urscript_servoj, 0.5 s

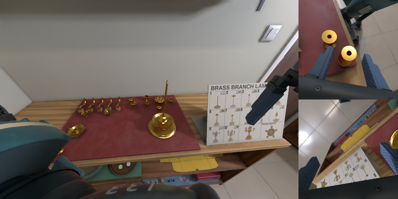R joints 139 43 -100 115 -48 97 -108, 320 -148 343, 0 0 -100, 0 100 0, 110. L joints 79 123 -106 83 -49 98 -137, 86 557 78, 1 -70 -72, -100 -2 0, 52. Torso joints 349. Base. Head 26 37. Camera 107 38 491, 72 35 -60, 44 -90 0
servoj([2.4191, 0.7465, -1.7459, 2.0082, -0.8404, 1.6876, -1.8923]) # right
rq_move(0) # right
servoj([1.3818, 2.1509, -1.8562, 1.4431, -0.8523, 1.7075, -2.3902]) # left
rq_move(135) # left
set_torso([0.349])
set_base([0.000, 0.000, 0.0000])
set_head([0.4510, 0.6489])

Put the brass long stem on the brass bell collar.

servoj([1.4174, 2.1130, -1.9973, 1.4367, -0.8457, 1.6004, -2.4370]) # left
set_base([0.000, 0.000, 0.0003])
